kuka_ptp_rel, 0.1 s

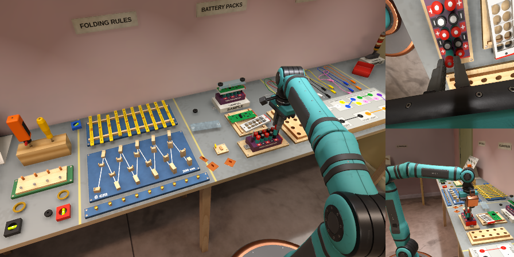R joints 46 -12 107 0 85 69, 390 -337 115, 0 0 -100, 91 -42 0, 15. Camera 63 454 809, 54 -51 -67, -69 -72 -2

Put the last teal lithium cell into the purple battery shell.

PTP_REL {A1 -0.05, A2 0.09, A3 0.23, A4 0.00, A5 -0.33, A6 0.05}
GRIP(8.8)
